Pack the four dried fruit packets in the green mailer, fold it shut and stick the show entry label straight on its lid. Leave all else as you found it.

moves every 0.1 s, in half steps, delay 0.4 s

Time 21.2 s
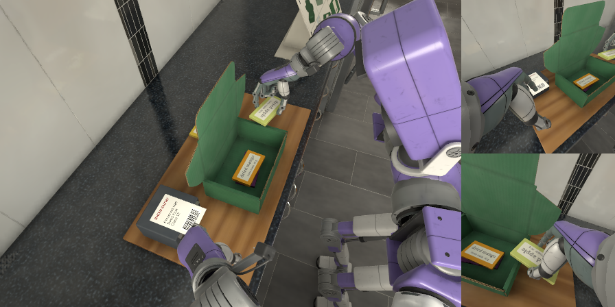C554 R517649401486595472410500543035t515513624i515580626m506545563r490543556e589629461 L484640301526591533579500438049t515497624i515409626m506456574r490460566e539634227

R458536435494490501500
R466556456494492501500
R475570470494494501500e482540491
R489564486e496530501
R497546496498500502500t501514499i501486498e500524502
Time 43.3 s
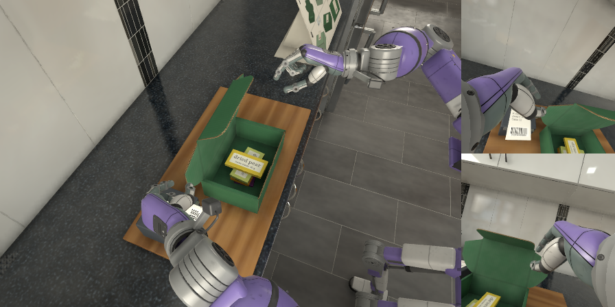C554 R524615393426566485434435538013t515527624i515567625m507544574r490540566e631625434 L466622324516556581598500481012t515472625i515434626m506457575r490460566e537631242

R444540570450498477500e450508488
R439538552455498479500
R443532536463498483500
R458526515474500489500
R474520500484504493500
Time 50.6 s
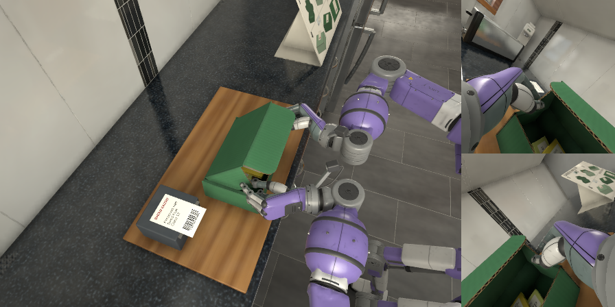C554 R521648389403524506503487599000t517539624i517554626m507545562r490543556e604642423 L500648339427524564567513573000t517459624i516447625m506454563r490457555e533647256

Ri499503499m500500505r500497506
Rt498498500m499499508r500498506
Rt499499500i500501500r500499505
Ri500499500m500501504 Lt501469484
Rm500500502r500500502
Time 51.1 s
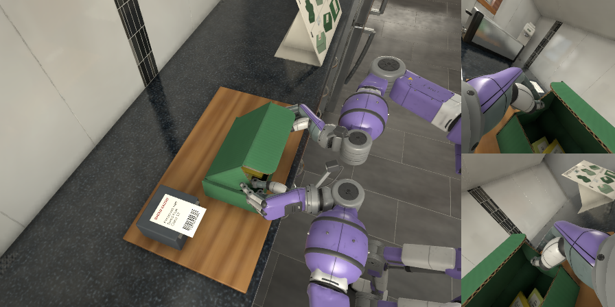C554 R520649389403525506503487599003t517535624i516560625m507545564r490542559e604642423 L500648339427524564567513573000t517459624i516447625m506454563r490457555e533647256

Rm500500502
hold
Rm500500502
hold
R499502503
hold
R499502503
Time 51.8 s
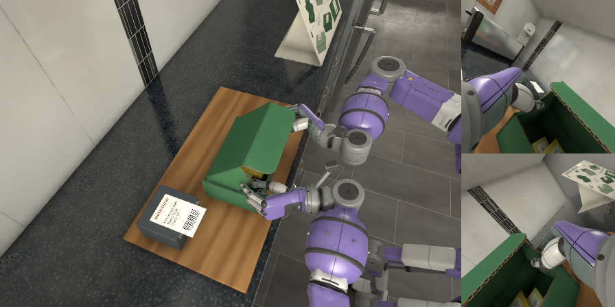C554 R520649389403525506503487599004t515534624i516561625m506544574r490540566e604643423 L500648339427524564567513573000t516459624i516447625m506454563r490457555e533647256

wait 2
R525486503500496496500e520506511
R547472509500490489500e545512525
R538462526500484485500e564502535
R515456543503478480500t500496500i500504501
R484452556507468474500t500491500i500509500 Lt500469484i507533480
R459448564510462472500t500486500i500514500
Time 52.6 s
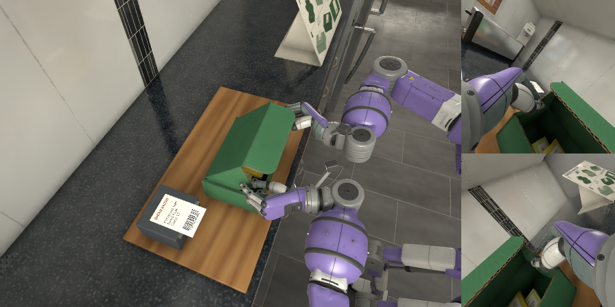C554 R524647390404527504500487599004t515534624i516560625m506544574r490540566e606643424 L500648339427524564567513573000t516459624i516447625m506454563r490457555e533647256

R435450558516462474500t500488500i500513500
R419460539520464475500e484464493
R401474512521464472500e446458478
R395488486522466470500
R400506460526466468500t500499500
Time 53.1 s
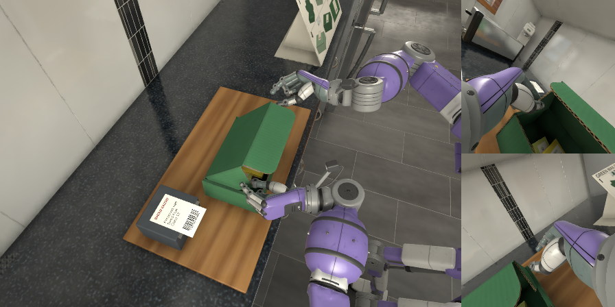C554 R522636402414548482472484595021t515522624i516572625m506544575r490540566e625638433 L500648339427524564567513573000t516459624i517447625m506454563r490457555e533647256

R410518441529466469500
R423528427530464473500
R444534425528466478500e434480442 L498506505497502499500t500476489i505526487e499500498
R472534436522474485500 Lt500491497i502509497e499504498
R497528454513482490500 Lt500501500i500499500
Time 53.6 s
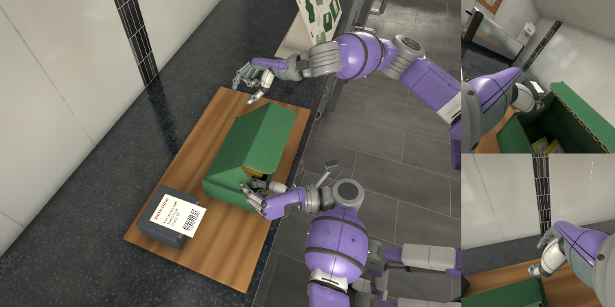C554 R497634399441575471437480575029t515517624i516577625m506544575r490540566e610628426 L500648339427524564567513573000t516459624i517447625m506454563r490457555e533647256

R504520477507490495500 Lt500501500i500499500
L501508502t499501500i499499500
L515512490497506497500t499502500i499499500e505512481
L529516475494514500500t499505500i499496499m500500502r500501502e514526455
Ri499500500 L526512468484526504500i500496499m500502506r500501505e524524421
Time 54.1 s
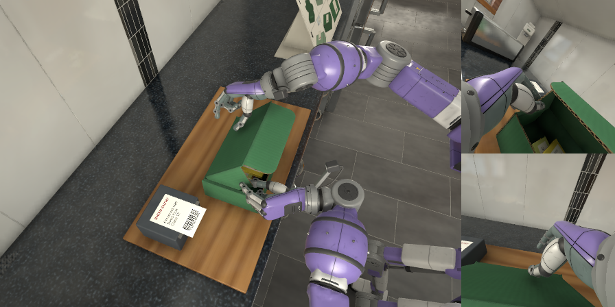C554 R489642384461588474418479553029t515517624i516577625m506544574r490540566e595624414 L500649339427524564568513573000t517461625i517445626m506454563r490457555e533647256

L513504467475536508500m500501504r500502507e534502398
L500490474468542511500m500501506r500502506
Rt499498500 L490474480463542510500m500499504r500501505
L493452483459540510500
L503432481458538508500m500500502r500500502
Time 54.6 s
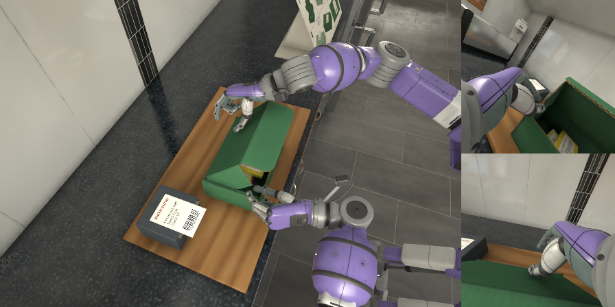C554 R489642383461588474418479553028t515518624i515577625m506544574r490540566e595624414 L505652334436529571577520561002t515466625i516441625m506456567r490458559e536651247

Rt499497500 L519414484455534505500m500500502
Re502500499 L530404490455532507500r500500501e522428474
L538414509460532512500m500500502e511436496
L537438533466532518500
Rt500497500 L535462561474534528500m500501501
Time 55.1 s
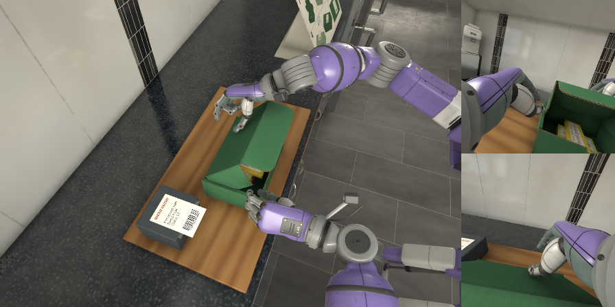C554 R489642383461588474418479553028t515518624i515577625m506544574r490540566e595624414 L506641329460552576589542518004t515466625i516439625m506456572r490460565e546640224

L531482582484534535500
L518498583495528541500
Rt499496500 L506508573504522548500e471526540
L497524553511516543500
L496534532512512530500
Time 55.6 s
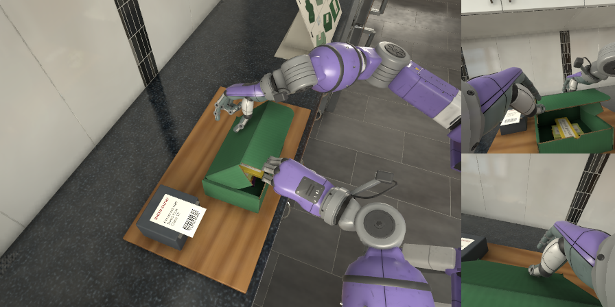C554 R489642383461588474418479553028t515518624i515577625m506544574r490540566e595625414 L516624337470568566578558476003t515466625i516439625m506456574r490460566e546626225

Rt499496501 L498526516509508516500
hold
Lt499502500
hold
hold
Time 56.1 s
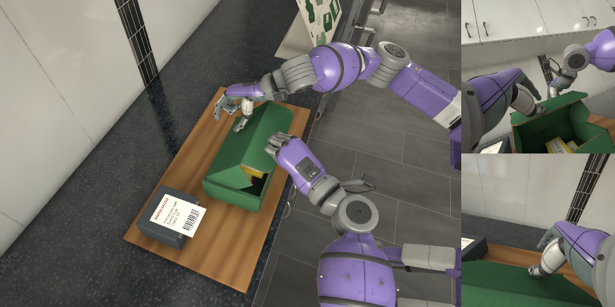C554 R489642383461588474418479553029t515517624i515577625m506544574r490540566e595624414 L517628353460553575549581468003t515465624i516439625m507456574r490460566e540634234

Rt499496500
L497502499t499502500
hold
Rt499495500
Lt499502501
hold
Rt499495499
